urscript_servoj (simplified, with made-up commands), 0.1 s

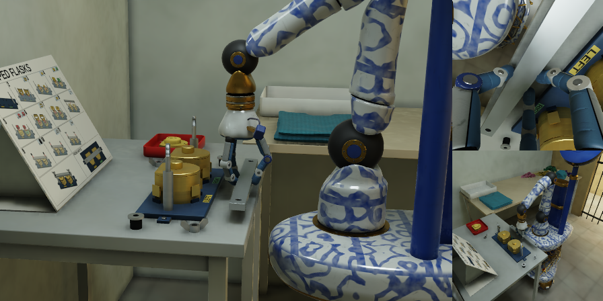R joints 10 -13 8 140 2 55 -1, 293 -2 43, -3 0 -100, 100 -3 -3, 29, tips 0 -29 147, 16 12 144, -16 12 144. Torso joints 361. Base. Camera 222 1305 420, 8 -97 -24, -100 -8 2
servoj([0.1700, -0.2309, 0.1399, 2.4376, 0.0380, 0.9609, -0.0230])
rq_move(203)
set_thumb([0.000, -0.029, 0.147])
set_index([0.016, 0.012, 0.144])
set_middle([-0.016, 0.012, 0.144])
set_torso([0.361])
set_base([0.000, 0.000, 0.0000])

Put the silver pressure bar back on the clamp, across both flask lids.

servoj([0.1724, -0.2300, 0.1310, 2.2747, 0.0312, 1.1240, -0.0266])
rq_move(230)
set_thumb([0.000, -0.012, 0.141])
set_index([0.015, 0.001, 0.141])
set_middle([-0.016, 0.000, 0.141])
